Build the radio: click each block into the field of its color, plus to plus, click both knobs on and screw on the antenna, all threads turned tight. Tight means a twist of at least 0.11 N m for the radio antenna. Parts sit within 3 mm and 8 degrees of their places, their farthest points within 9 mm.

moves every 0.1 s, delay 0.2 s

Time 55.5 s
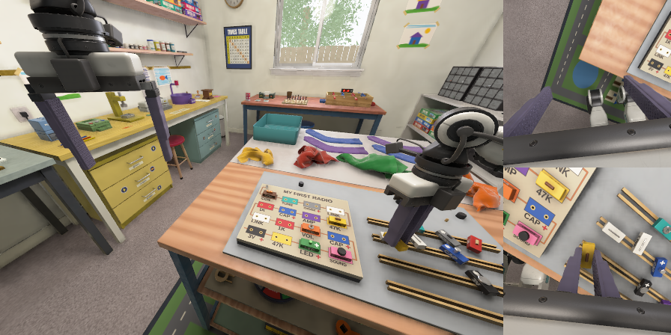C532 R579590312499600491597503523019e631545268 L440544320500600500597500524128e410490252

R446500507502474500500e472506546
R446500508503474501500e468498543
R446500508503474501500e468490538
R446501507502474502500e467482533 Le499498500
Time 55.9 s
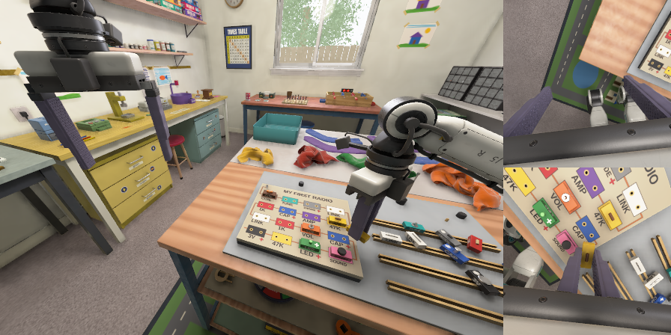C533 R556589315502600495581502559019e618546288 L440544320500600500597500524128e410490252

R445503507502474502500e464479530
R446504508502474502500e462488528
R452504507502477502500e463497524
R460506505502481502500e471500517
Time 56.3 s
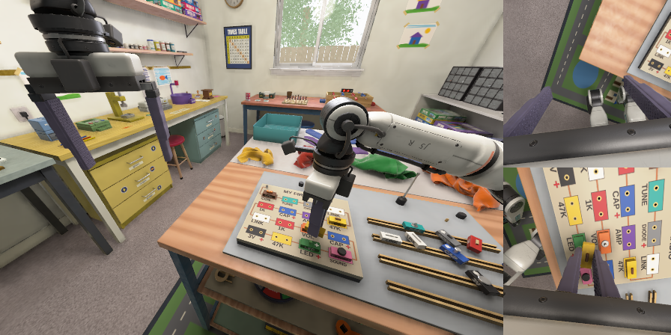C533 R532590318502600498551500586019e601539302 L440544320500600500597500524128e410490252

R473505503501487502500e482503510
R487502503500493502500e492502504
R496501501500498501500e498500501
R499501500
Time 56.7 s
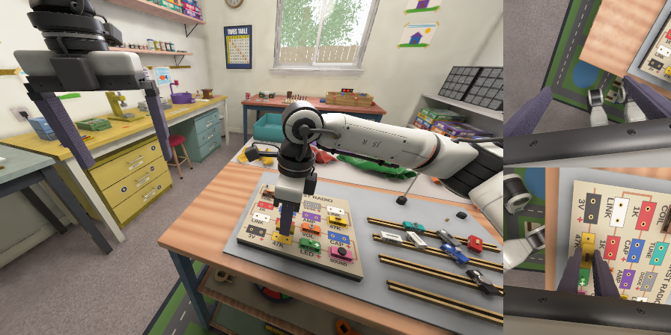C533 R519592320500600500532500595019e592540307 L440544320500600500597500524128e410489252

hold
R500500500
hold
R500505500
R500510500
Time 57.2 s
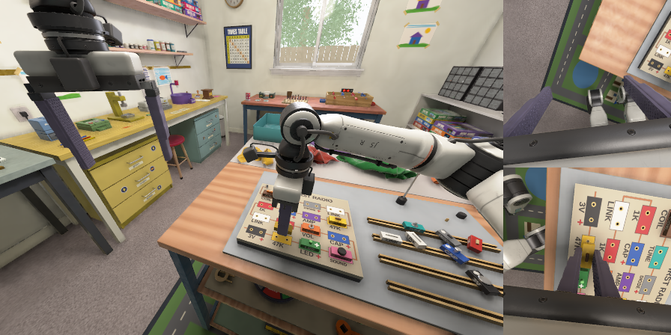C532 R519592320500600500532500595019e591540308 L440544320500600500597500524128e410490252

R500512500
R500511500
R500508500
R500505500
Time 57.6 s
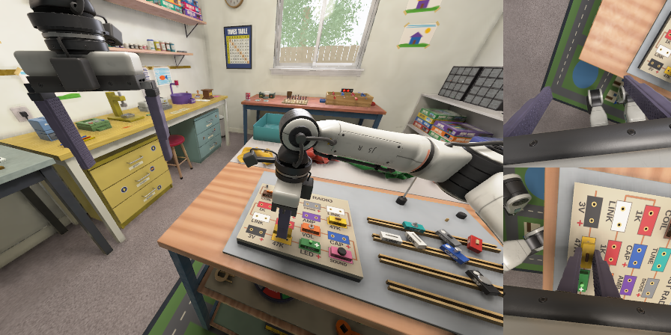C532 R519596320500600500532500595019e592542308 L440544320500600500597500524128e410490252

R500504500
R500505500
R500509500
R500513500
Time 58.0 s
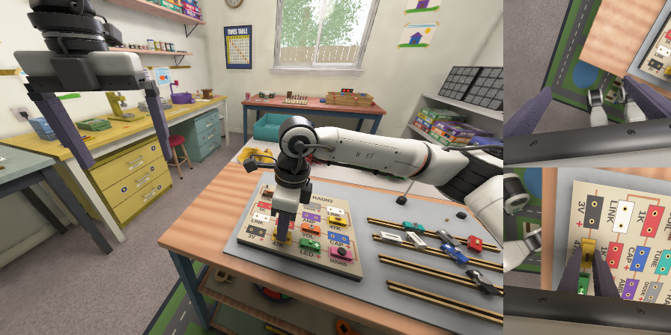C532 R519599320500600500532500595019e592543307 L440544320500600500597500524128e410490252

R500517500
R500520500500500500500
R501520500
R501517500
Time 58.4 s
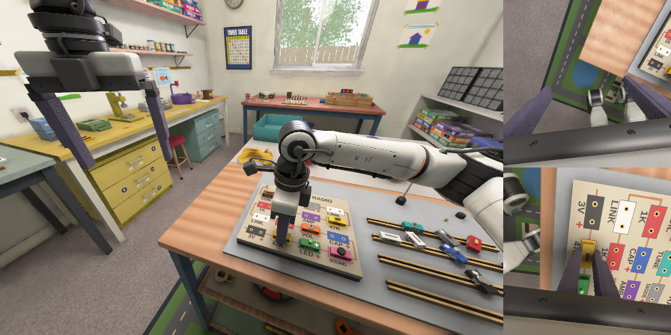C532 R519601320500600501532499595019e592544308 L440544320500600500597500524128e410490253

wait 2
R500512500
R500508500
R500507500
hold
